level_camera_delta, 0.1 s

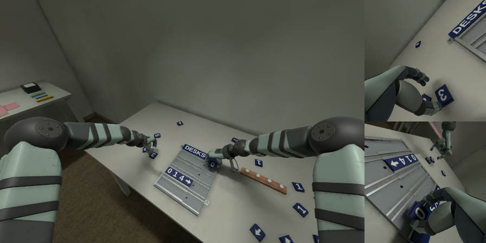R 157 588 386, -1 100 0, -85 -1 52, 32, tips 13 16 105, 21 60 105, 6 61 105, -9 36 47. L -172 578 475, 0 100 -1, -32 -1 -95, 47, tips 12 -9 105, 20 -69 105, 5 -69 106, -8 -34 55. Base. Camera 643, 0 62 78, 100 0 0

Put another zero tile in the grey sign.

R500500500500500500485t501515497i499492498m499493498r500500500 L468508527500465501501t500500500i500500500m500500500r500500500 B500500500
